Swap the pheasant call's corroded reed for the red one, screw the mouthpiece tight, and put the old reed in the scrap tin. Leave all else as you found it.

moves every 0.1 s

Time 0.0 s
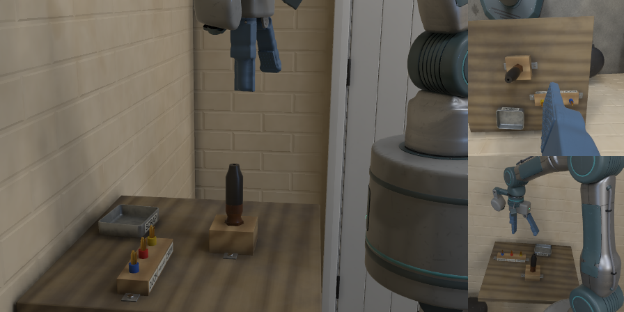C515 R506538489499600500457500410090e581436533

R502499501
R502501501
R501506501e499508499
R501514500e499516499
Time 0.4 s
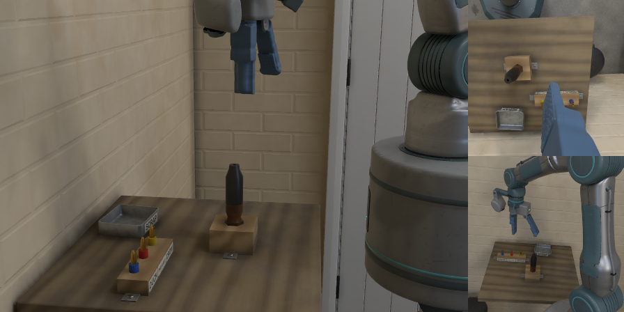C515 R506540489499600500457500410090e581436533

R502521500e499523499
R502526500e498524499
R502526501e498524499
R501525501e498523499
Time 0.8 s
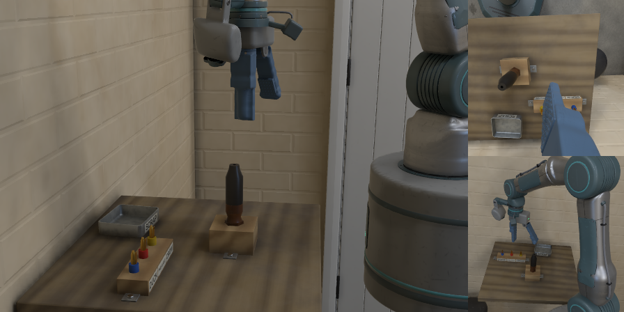C515 R506551489500600500457500410090e580446533

R501521501e499522499
R501519500e500522500
R502519500e500523500
R502521500e500523500
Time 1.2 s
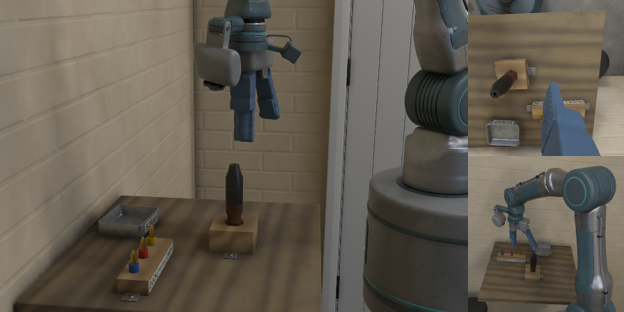C515 R506558489499600500457500410090e580454533

R502522501e499523500
R501521501e499523500
R501519501e500523500
R501514500e501522501
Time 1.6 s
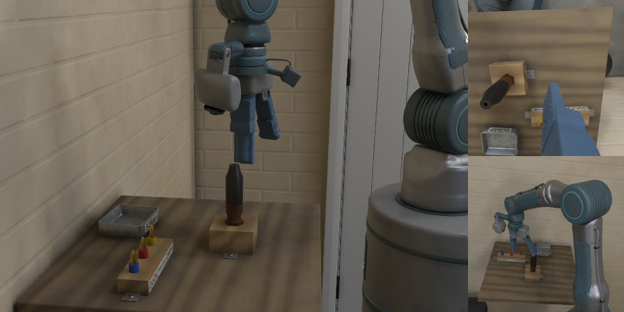C515 R506568489500600500457500410090e580464533

hold
hold
hold
hold
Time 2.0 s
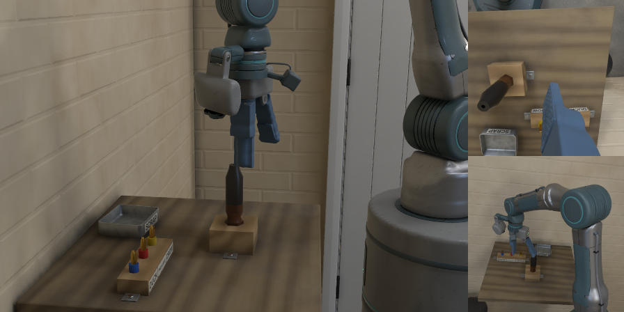C515 R506569489499600500457500410090e581467533

hold
R502500501
R500499504498506503460
R496497510494522509500
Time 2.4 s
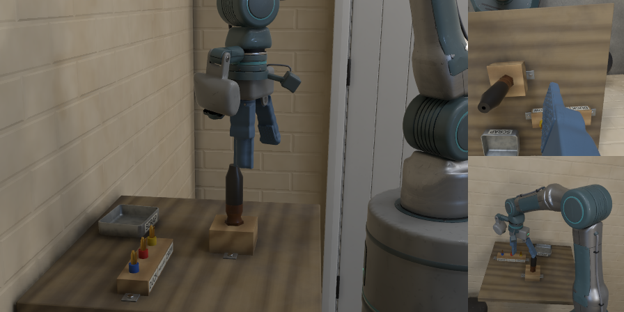C515 R505569490497600498452497412089e581467534

R493495518489539513500
R492494524484551515500
R491495527482555513500
R492497528482557508500
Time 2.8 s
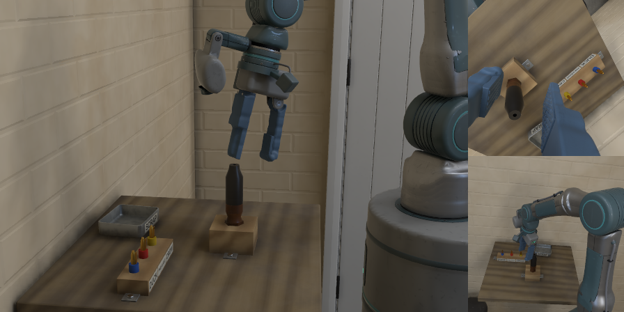C515 R502568498476596487414473457050e594463542

R492499528484557502500
R494501529487556494500
R496503530490556487500
R498504530493557482500
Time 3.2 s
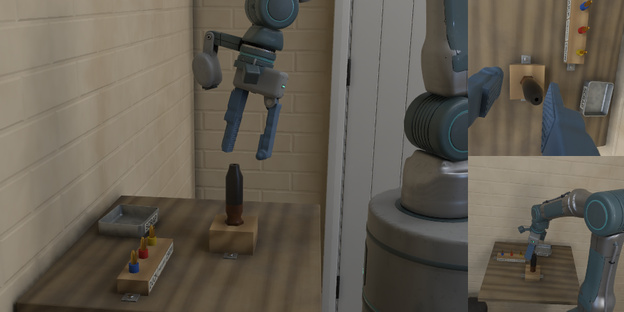C515 R499569511475596491412481544050e596463545

R500506528497555479500
R501505525501548478500
R502504519503537482500
R502502510502520490500
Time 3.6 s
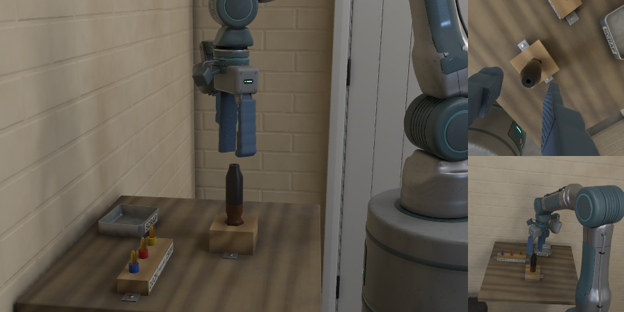C515 R498571519497600499448499585050e583465542

R503500503
hold
hold
hold
